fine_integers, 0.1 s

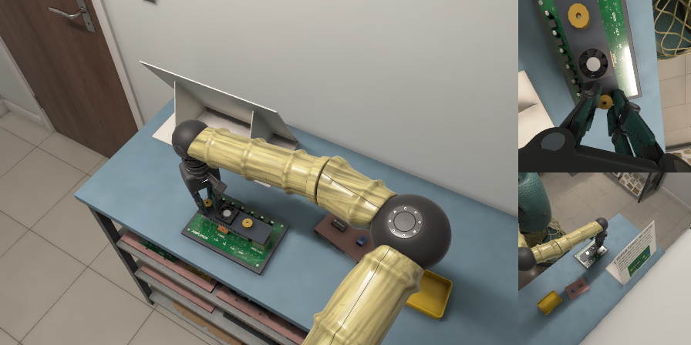R 693 -18 87, 0 -1 -100, -65 76 -1, 21. Base. Camera 129 -306 997, 59 15 -79, 22 -98 -3
69287,-1760,8690,10840,-29441,120,2131,0,0,0

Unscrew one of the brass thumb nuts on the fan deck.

69284,-1694,8668,6233,-30735,102,2944,-1,1,-4
